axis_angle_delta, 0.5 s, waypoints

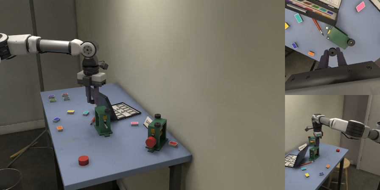R 750 84 145, 0 -1 -100, 59 -81 0, 24. Base. Camera 304 -1002 603, 51 79 -35, 84 -54 0

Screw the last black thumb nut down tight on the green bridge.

position: 2.9 2.2 0.0; rotation: 0.03 0.00 1.00 14.6; gripper: 0.1
base: 0.0 0.0 0.0
